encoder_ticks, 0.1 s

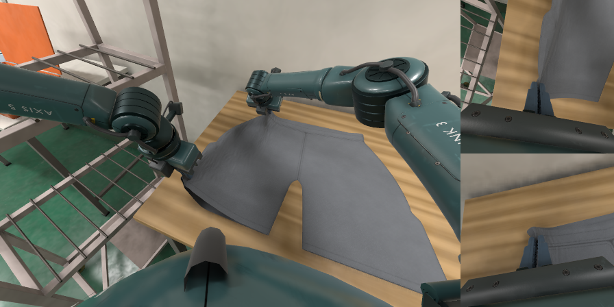R joints 93 11 -121 50 -110 60 81, 715 -205 870, 54 -36 -77, -49 -87 6, 5. L joints 115 33 -118 123 -93 56 61, 400 71 915, 22 -18 -96, -49 -87 5, 2. Torso joints 346. Base. Head -5 46. Camera 110 -7 1275, 69 -6 -72, -9 -100 0
3108,2176,670,2619,793,2729,2971,5,3357,2419,702,3446,991,2688,2737,2,346,0,0,2048,1991,2572

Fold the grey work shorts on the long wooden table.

3131,2199,675,2649,795,2738,2976,7,3396,2399,748,3438,1058,2721,2730,0,347,0,0,2048,1991,2573
